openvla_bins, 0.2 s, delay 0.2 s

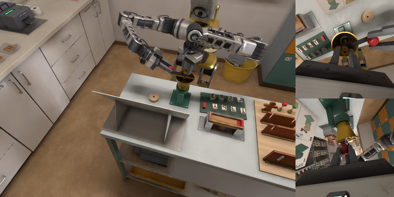R 115 -154 912, 84 50 21, 30 -75 59, 23. L 196 -141 899, 2 63 78, -63 -60 50, 27. Base. Camera 1713, -2 -63 -78

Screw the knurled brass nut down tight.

128 128 128 128 128 128 0 128 128 128 128 129 130 97 128 128 128
